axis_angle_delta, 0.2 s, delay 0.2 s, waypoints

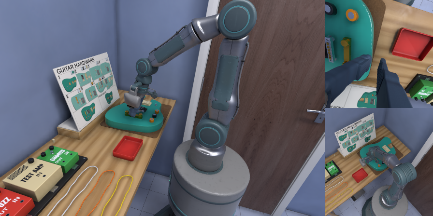R 413 -21 127, 23 6 -97, -6 100 5, 19. Base. Camera 58 655 575, 26 -84 -47, -94 -34 9

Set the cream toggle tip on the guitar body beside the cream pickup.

position: 9.9 11.5 -1.1; rotation: -0.30 -0.12 0.95 58.6
base: 0.1 -0.1 0.0
